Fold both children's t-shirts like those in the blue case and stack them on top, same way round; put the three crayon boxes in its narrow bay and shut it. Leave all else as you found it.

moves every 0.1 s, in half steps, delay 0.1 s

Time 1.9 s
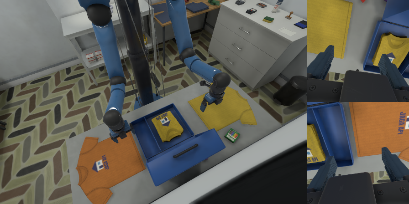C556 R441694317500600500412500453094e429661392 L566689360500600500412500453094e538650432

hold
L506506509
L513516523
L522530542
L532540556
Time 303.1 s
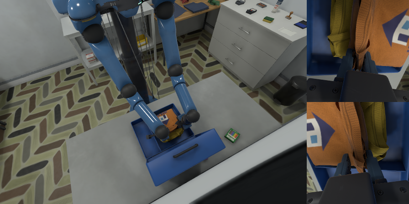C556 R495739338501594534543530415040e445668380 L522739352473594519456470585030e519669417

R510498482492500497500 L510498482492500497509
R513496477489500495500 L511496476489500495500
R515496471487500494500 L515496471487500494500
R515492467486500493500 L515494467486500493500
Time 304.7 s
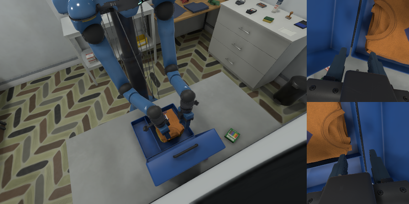C556 R500711327526595484544474414047e436680393 L528711341498595469456527586046e514680432

L498492503498500499500
hold
hold
hold
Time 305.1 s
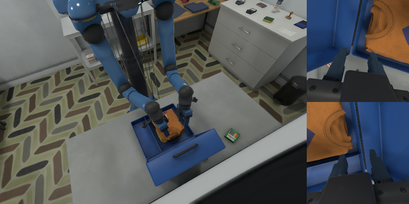C556 R499709328527594482543471415047e435681396 L528709342500594467456529585046e512681435

R501498503
R499496504 L498498503
R499496504 L498498503
hold
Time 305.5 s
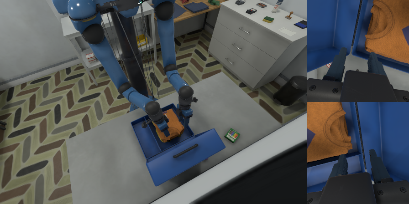C556 R499709328527594482543471415047e435681396 L527709342500594467456529585046e513681435

hold
hold
B500504500
L499498502 B500513500
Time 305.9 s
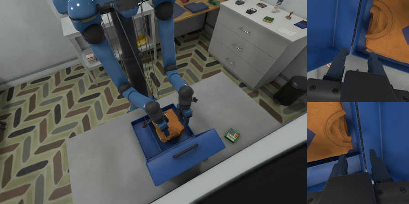C556 R499709328527594482543471415047e435681396 L527709342500595467456529585046e512681435

B501524501
B501534502
B501542502
B501549502
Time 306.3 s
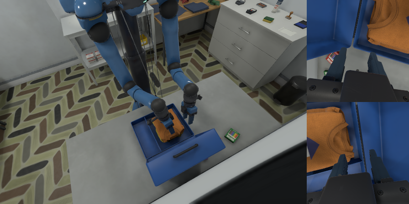C556 R510709333528594482544471415047e443681400 L537709347500595468456529585046e521681439

B501554502
B502557502
B502558502
B502559502
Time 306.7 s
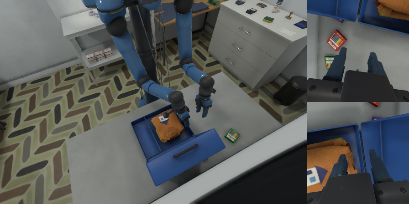C556 R533709344527594482544471415047e465681410 L561709359500595467455529585046e542681450

B501557502
B501553502
B501547503
B501540502
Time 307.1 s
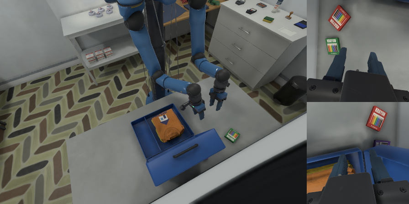C556 R557709356527595482545471416047e488681421 L585709370500594467455529584046e565681461

B501532501
B501523501
B501513501
hold
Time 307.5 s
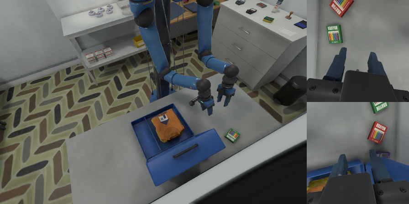C556 R570709362527595482545471416047e503681428 L597709377500594467454529584046e580681469

hold
hold
hold
hold
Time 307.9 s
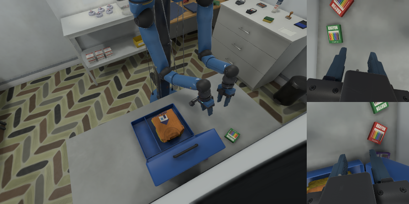C556 R568709361528594482545471416047e503681428 L596709376500595467454529584046e580681469

hold
R508498498496494502500 L511494502496494502500 B500500500
R514496493495486504504 L517486504494488505500
R522494489491478506500 L525480505490482508500
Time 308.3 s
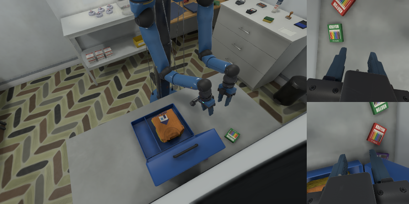C556 R570709361527594482548470418047e503681428 L598708377500594466451530582046e580682469

R529492486487472508508 L533474505487476508500
R535490485487470508500 L536472508486474510500
R536490486487470508503 L538472509486474510500
R533490486487470508500 L540472508486474510500
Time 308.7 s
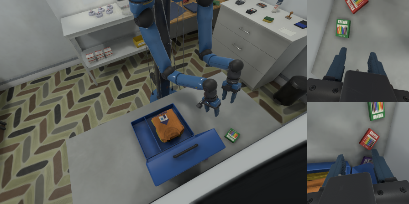C556 R577707358526594479566467433058e508678425 L605702378501590457436534569046e582683472

R532490485486470507504 L538472509486474510500
R533492484486470507500 L536472508487472508500
R533492484487470508503 L536472508486472507500
R532492485487470508500 L539470507484474509500
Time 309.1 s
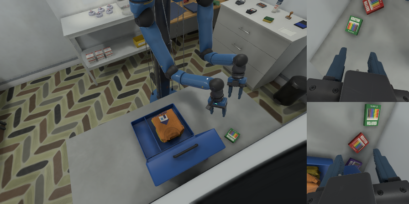C556 R584705355525593475582465454065e513675422 L613696380505585448421535550046e584684475

R533490486487470508503 L540472508486474510500
R535490485486470507500 L538472509486474510500
R533490486486470507504 L538472509486474510500
R533490486487472508500 L539470510486474510500
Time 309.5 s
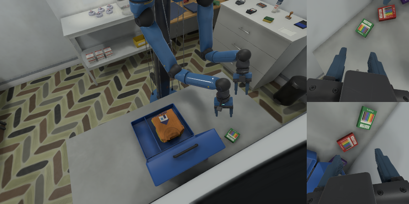C556 R592704351526592471592467477072e518671420 L622690382510579440410533529046e585685478

R533490484487472508503 L538470509486474510500
R535490485487470508500 L538472509484474509500
R533492486487470508504 L540472508484474509500
R533492486486470507500 L542472509486474510500
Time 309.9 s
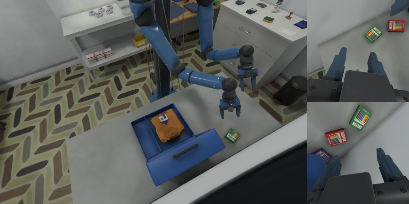C556 R600702348527591468596473505079e525665417 L632683384518572433404527504046e587685480

R535490485486470507503 L539470510487474508500
R535490485487470508500 L539470510487472508500
R533490486487470508504 L539470510486472510500
R533490486487470508500 L539472510486474510500
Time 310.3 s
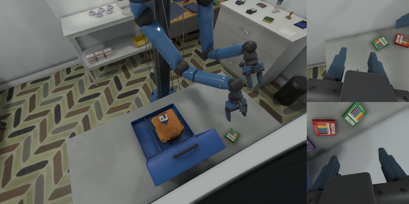C556 R608700344529589465594481530086e529659415 L641676386527567431404519481046e589685480

R533490486486470507503 L539472510484474509500
R535490485486470507500 L539472510484474509500
R535490485487470508504 L540470513486474510500
R533490486487470508500 L538470511486474510500
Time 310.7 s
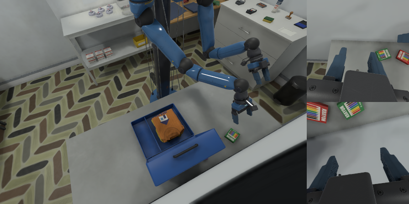C556 R615698341532587463586490550093e533654413 L648671388535562430408511463046e591684480

R532492488487472508500 L539472510487474508500
R527492489489478505500 L533478508488478507500
R518492491492484504500 L522484507492486504500
R509496497496490502500 L509492504496492502500
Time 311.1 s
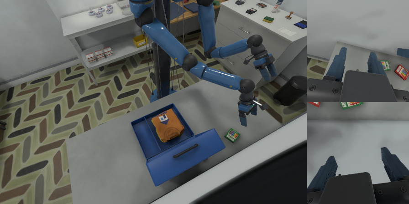C556 R622696339534586462575500567093e538645410 L657665390544558431416500446046e593683479

hold
hold
hold
hold
hold
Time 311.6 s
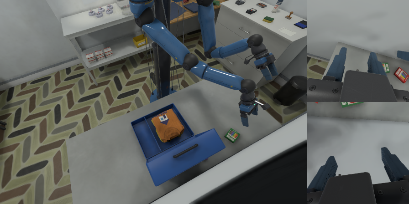C556 R622696339535586462573500568093e538644410 L657665390545557431416500445046e593683479

R501500498 L500500500
R501500496 L501500498
R499500497
L500500500
hold
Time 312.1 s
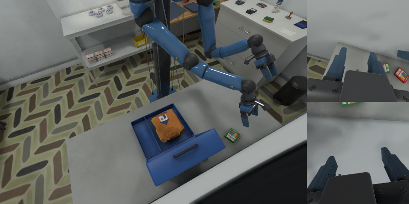C556 R622696338535586462573500568093e539644409 L657665390545557432416500445046e593683479

hold
R500502500 L499502502
R500508500e500510500 L499508502e500510500
R499518502e500522500 L500518500e501520498
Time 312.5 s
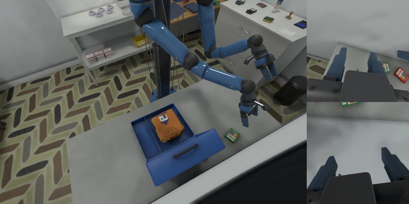C556 R622697338535586462573500568093e539644409 L657666390545557431416500445046e593683479

R499530502e500532500 L500528500e501530498
R500538500e500536500 L500538500e500536500
R500546500e500538500 L500546500e498542503
R500550500e500538500 L500550500e497542505
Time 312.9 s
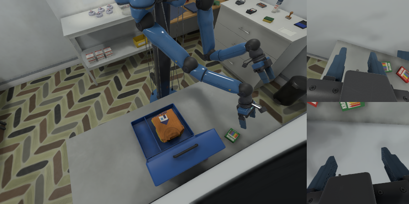C556 R622704338535586462573500568093e538650409 L657673390545557432416500445046e593689479

R500544500e500538500 L500544500e499542502
R500536500e500540500 L499538502e501540498
R500536500e500540500 L499536502e501540498
R500540500e500540500 L500540500e500540500
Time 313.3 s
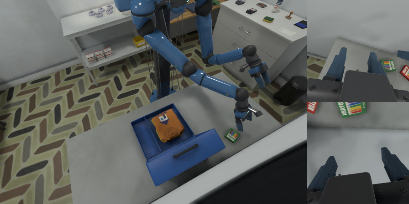C556 R622714338535586462573500568093e539659409 L657683390545557432416500445046e593699480

R500538500e500540500 L500538500e501540498
R500538500e500542500 L500538500e501540498
R500540500e500542500 L500540500e500542500
R499542502e500542500 L499542502e500542500
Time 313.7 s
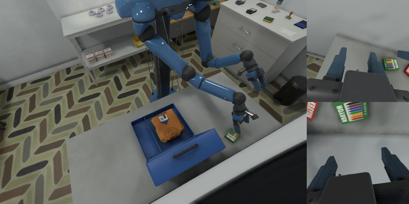C556 R622723338535586462573500568093e539668409 L657692390545557431416500445046e593708480

R500540500e500542500 L499540502e500540500
R500540500e500542500 L500538500e501540498
R500538500e500542500 L500540500e501540498
R499538502e500542500 L500540500e500540500
